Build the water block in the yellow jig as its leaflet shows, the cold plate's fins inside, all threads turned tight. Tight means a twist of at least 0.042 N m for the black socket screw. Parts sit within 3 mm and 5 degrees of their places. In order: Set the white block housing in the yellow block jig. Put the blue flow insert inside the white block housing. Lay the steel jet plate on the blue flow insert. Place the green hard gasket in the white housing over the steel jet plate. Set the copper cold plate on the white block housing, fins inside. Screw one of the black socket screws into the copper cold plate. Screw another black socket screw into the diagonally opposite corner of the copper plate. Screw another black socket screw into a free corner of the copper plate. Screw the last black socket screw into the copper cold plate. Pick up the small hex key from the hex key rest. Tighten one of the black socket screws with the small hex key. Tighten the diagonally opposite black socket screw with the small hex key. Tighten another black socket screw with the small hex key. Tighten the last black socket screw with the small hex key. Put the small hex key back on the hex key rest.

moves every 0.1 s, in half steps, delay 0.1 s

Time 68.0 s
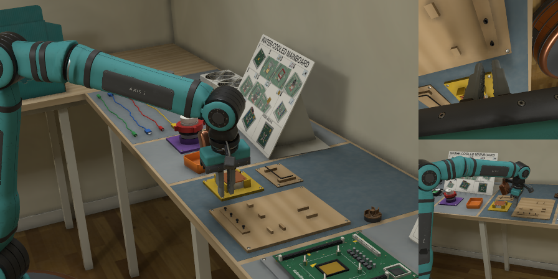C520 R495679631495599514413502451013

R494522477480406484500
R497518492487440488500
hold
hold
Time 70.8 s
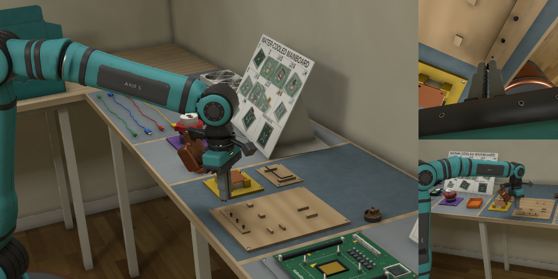C520 R496677632500600500455500411005

R543488620500480500500
R546496629500482500500
R544496629502482499500
R541500620502482499500
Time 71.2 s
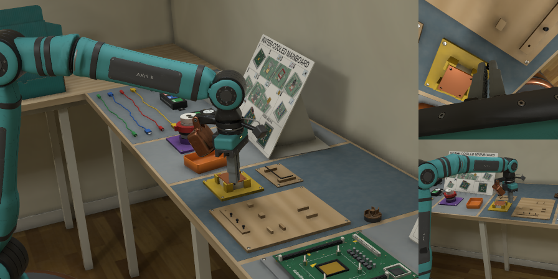C520 R504676651500600499464499407005

R531510591502484499500
R518520557502486499500
R509520527
hold
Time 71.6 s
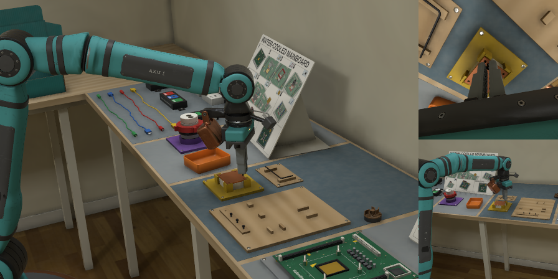C520 R508678662500600500471500404005

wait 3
R498498499
R496500499
hold
hold
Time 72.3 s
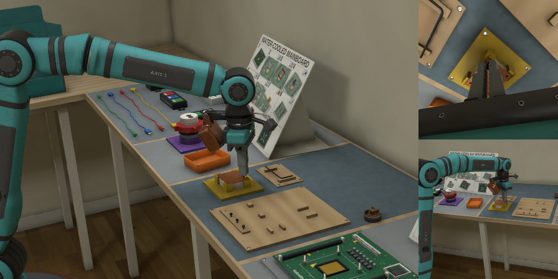C520 R508679663500600500472500404005

hold
hold
R498500499499500498500
R499506498
R498510499
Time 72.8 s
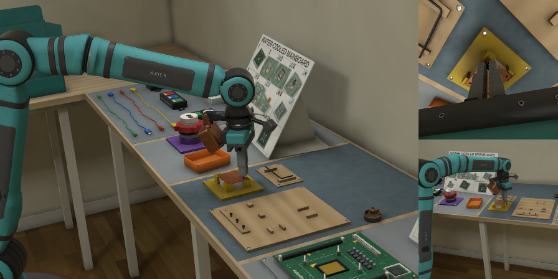C520 R508680663500600500472500404005

R498512501
R498508501
hold
hold
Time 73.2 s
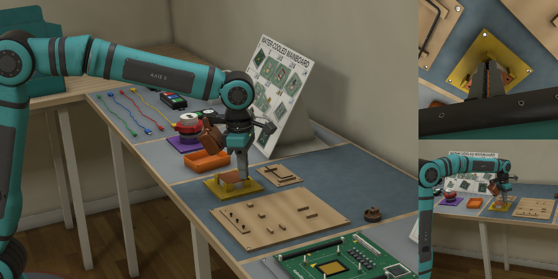C520 R508682663500600500472500404005

hold
R498498499500524500500
R498498501500552500500
R498498501500592500500
R498498501500618500500
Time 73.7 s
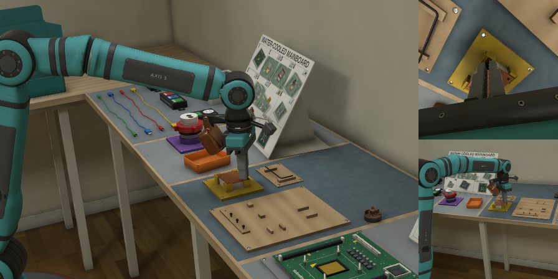C520 R508682663500600500463500407005

R497498499500638500500
R497498500500646500500
R497498500500648500500
R498498499501648498500
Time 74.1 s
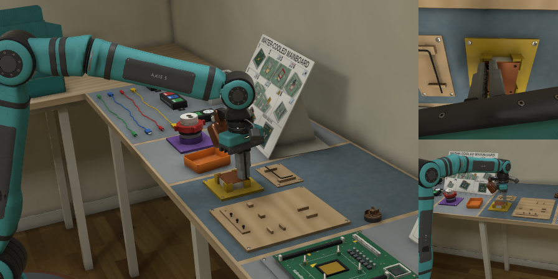C520 R508682663500600500413500450005

R498498499501648498500
R498498500500650498500
R496498500500650498500
R498498499499650498500
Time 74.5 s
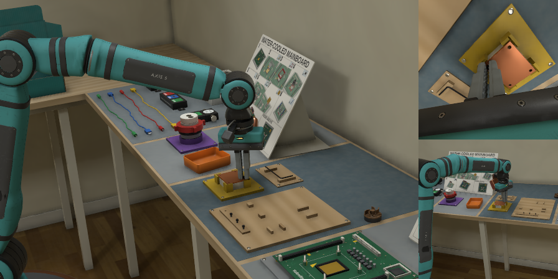C520 R508682663500600500404500528005

R497498499499650498500
R497498500502650499500
R497498500501650498500
R497498501501650498500
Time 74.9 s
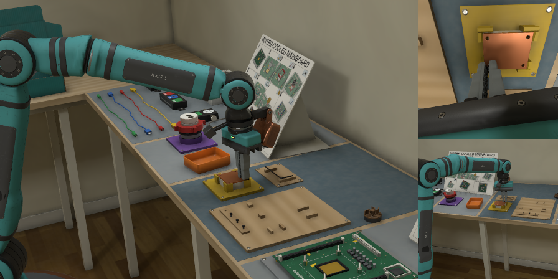C520 R508682663500600500463500593005

R498498499500650500500
R498498500500648500500
R498498500500648500500
R498498501500648500500
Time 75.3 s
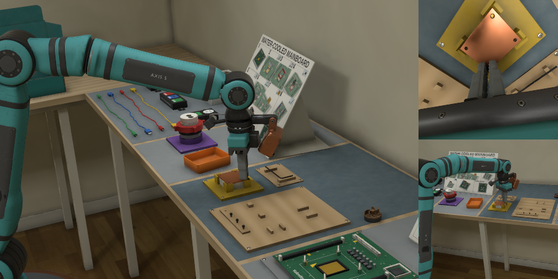C520 R508682663500600500532500595005

R497498499500650500500
R497498500500650500500
R497498500500650500500
R497498501500650500500
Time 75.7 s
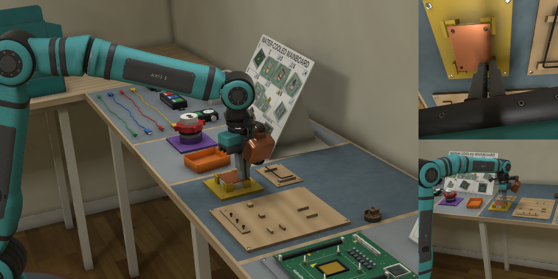C520 R508682663500600500590500543005

R498498500500650500500
R498498500500650500500
R498498500500650500500
R497498499500648500500
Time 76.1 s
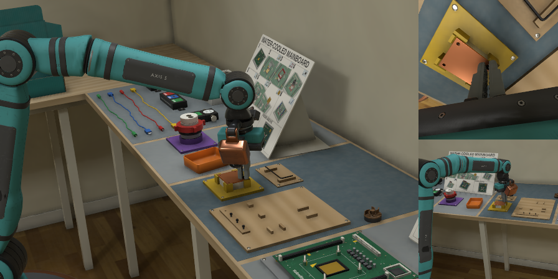C520 R508682663500600500593500464005

R497498499500636500500
R497498500501616499500
R497498500501568498500
R498498499500510500510
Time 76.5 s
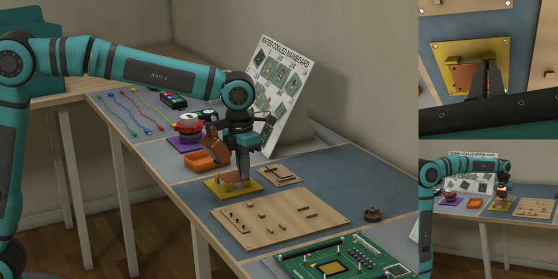C520 R508682663500600500544500410005

R498498499500448500508
R498498499500400500500
R496496500500370500500
R496496500500356500500
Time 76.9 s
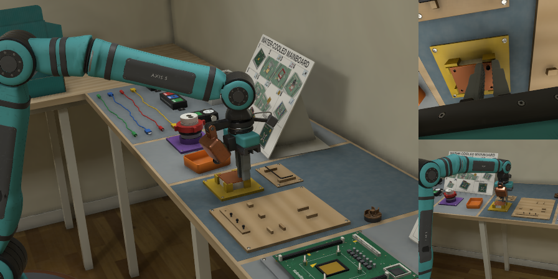C520 R508682663500600500559500419013

R497496500500352500500
R497498500500350500500
R498498501500350500500
R498498500500350498500
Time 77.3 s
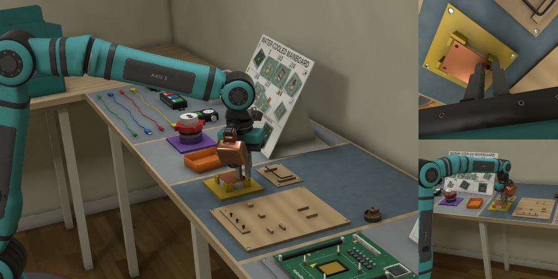C520 R508682663500600500597500476013

R498498500500350498500
R498496500500350498500
R496496499500350500500
R498496499500352500500
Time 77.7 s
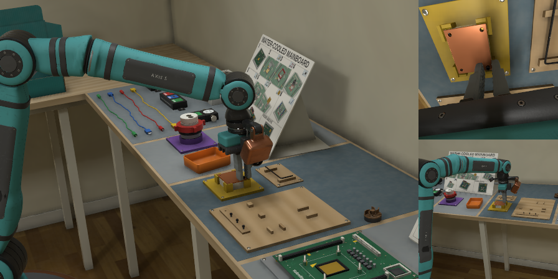C520 R508682663500600500579500562013

R497498500500352500500
R497498499500352500500
R497498499500350500500
R498496498500350500500
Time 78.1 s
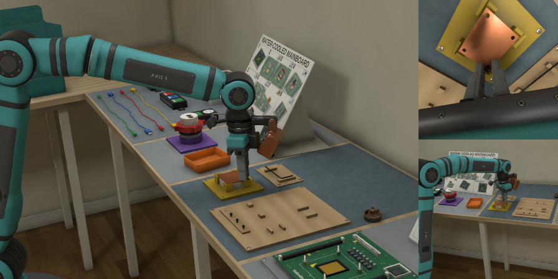C520 R508682663500600500521500598013

R498496500500350500500
R498496500500350500500
R497496501500350500500
R497498501500350500500
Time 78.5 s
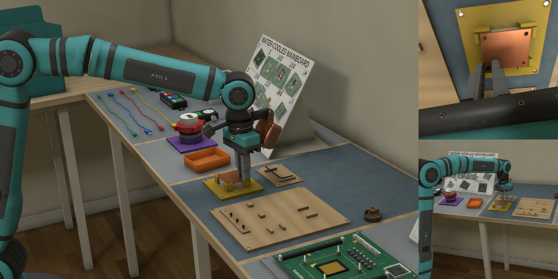C520 R508682663500600500435500576013

R497498500500352500500
R497498499500352500500
R497496499500352500500
R498496498500350500500
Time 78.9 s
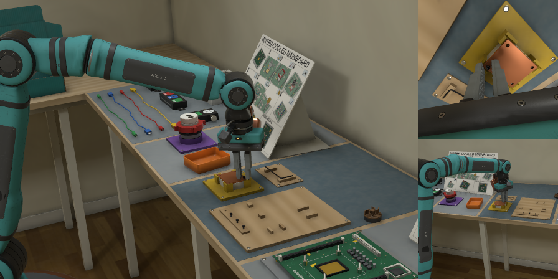C520 R508682663500600500401500517013

R498496500500350500500
R498498500500350502500
R498498499499356502500
R497498500499374502500
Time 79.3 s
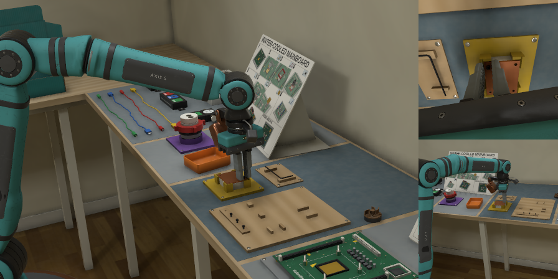C520 R508682663500600500426500433013

R497496500500402500500
R497496499500438500500
hold
hold
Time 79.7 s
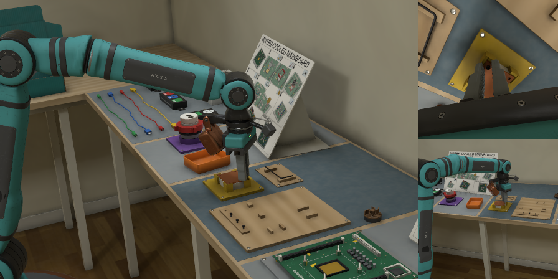C520 R508682663500600500467500405013

hold
hold
R498496501500526500487
R498498501500554500500
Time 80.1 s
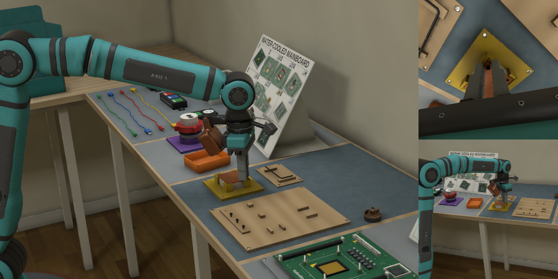C520 R508682663500600500472500404013

R498498501500592500500
R496498501499618498500
R497498499499638498500
R497498500502646499500
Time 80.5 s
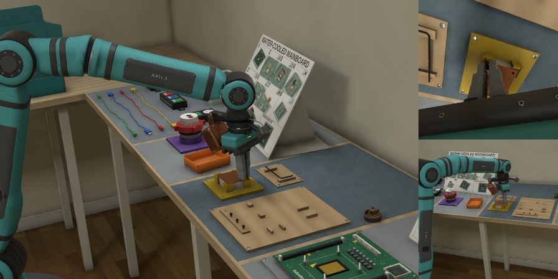C520 R508682663500600500431500427005

R497498500501648498500
R497498501501648498500
R498498499501650498500
R498498500500650498500
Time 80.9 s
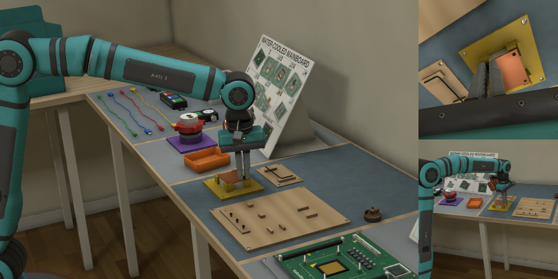C520 R508682663500600500400500508005

R498498500500650498500
R498496501499650498500
R497496499501650497500
R497496500502650499500
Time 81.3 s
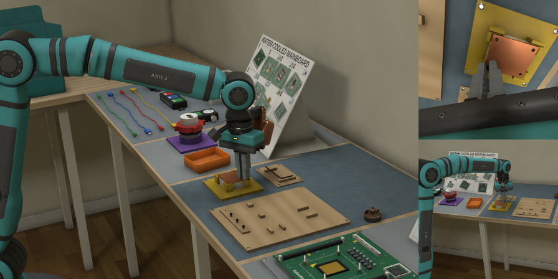C520 R508682663500600500437500578005

R497496500501648498500
R497496501500648500500
R498496499500648500500
R498496500500650500500
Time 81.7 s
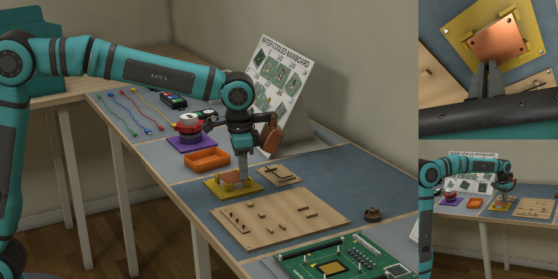C520 R508682663500600500502500600005

R498496500500650500500
R497496499500650500500
R497496499500650500500
R497496500500650500500
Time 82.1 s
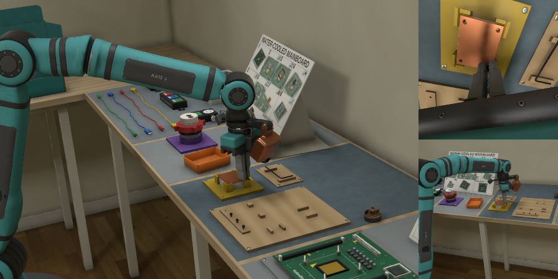C520 R508682663500600500574500568005

R497496500500650500500
R497496501500648500500
R498496500500648500500
R498496500500648500500
